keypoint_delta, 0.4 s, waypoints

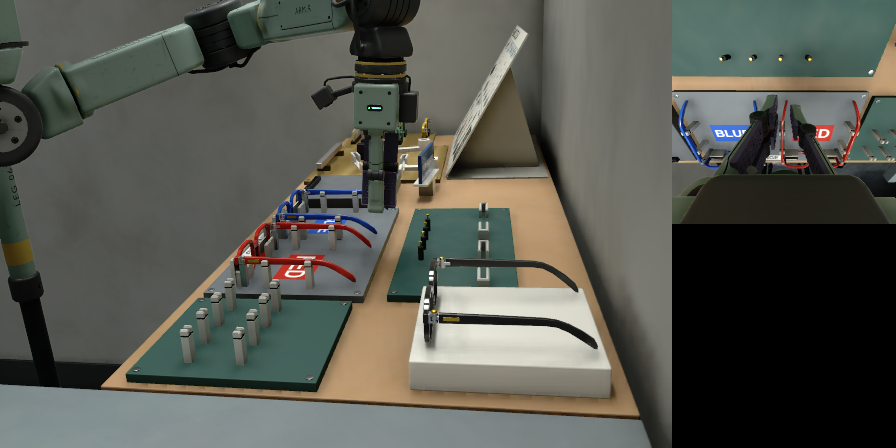R 38 235 855, -7 100 1, -20 -1 -98, 16. Camera 1119, -2 30 95, 100 7 0

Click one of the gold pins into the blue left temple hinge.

R557508557516500497516501497
